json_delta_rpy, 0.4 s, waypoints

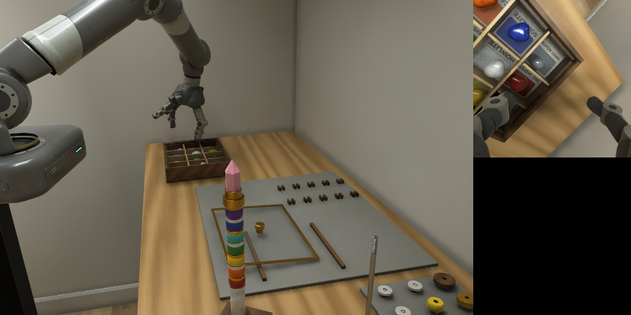R 331 614 99, -22 16 -96, -79 55 27, 99, tips 0 -63 176, 30 123 159, 0 60 178, -30 125 156. Base. Camera 555 -752 486, -3 94 -35, 100 2 -3

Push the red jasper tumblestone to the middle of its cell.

{"arm": {"position": {"x": -8.7, "y": -3.7, "z": -27.4}, "rotation": {"roll": 0.1, "pitch": 0.7, "yaw": 2.5}, "grip": 0.66, "thumb": {"thumb_x": 0.0, "thumb_y": 0.2, "thumb_z": -0.6}, "index": {"index_x": 0.0, "index_y": 2.2, "index_z": -1.9}, "middle": {"middle_x": 0.0, "middle_y": 0.3, "middle_z": 0.0}, "ring": {"ring_x": 0.0, "ring_y": 0.5, "ring_z": 0.0}}}
